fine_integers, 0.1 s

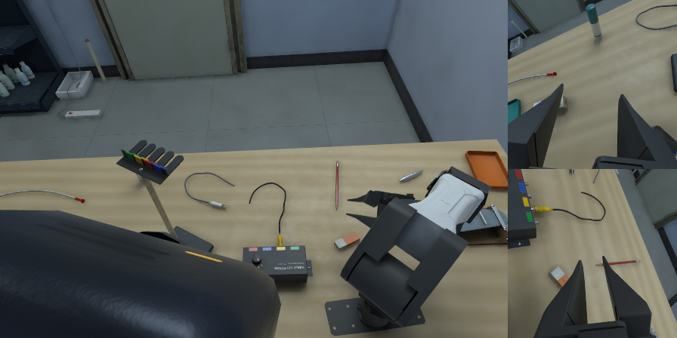R 241 -287 137, 59 53 -61, 79 -24 57, 27. L 282 327 118, 82 -21 -53, -47 -78 -42, 75. Camera -151 -69 759, 65 -2 -76, -11 -99 -6
24100,-28660,13725,20208,19253,13808,2732,28215,32741,11799,-24493,9935,-14508,7500

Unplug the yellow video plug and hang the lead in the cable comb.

24031,-25325,12653,16855,22312,13219,2732,28214,32742,11799,-24493,9934,-14507,7500
